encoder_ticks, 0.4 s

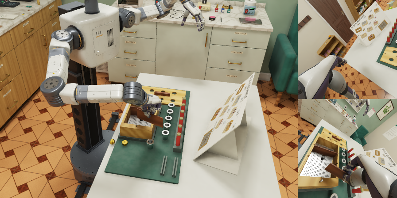R joints 74 46 -68 80 114 -76 -66, 585 -188 1015, 6 11 -99, -6 99 10, 0, tips 15 39 124, 24 53 125, 7 55 125, -10 42 56, -22 42 51. L joints -3 82 43 122 87 -96 26, 403 425 1193, 0 0 -100, -100 0 0, 96, tips 15 12 123, 21 -106 124, 4 -106 125, -13 -107 122, -28 -104 102. Torso joints 718. Base. Camera 1189 -981 1810, -50 64 -58, 78 62 2
2893,2572,1273,2956,3348,1189,1295,0,15,39,124,24,53,125,7,55,125,-10,42,56,-22,42,51,2019,2983,2538,3434,3033,956,2349,96,15,12,123,21,-106,124,4,-106,125,-13,-107,122,-28,-104,102,718,0,0,2048

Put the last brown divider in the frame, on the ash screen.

2885,2587,1264,3057,3395,1128,1213,0,17,51,120,22,47,123,6,50,123,-11,42,57,-22,42,51,2020,2985,2539,3432,3035,956,2349,96,15,12,123,21,-106,124,4,-106,125,-13,-107,122,-28,-104,102,717,0,0,2048
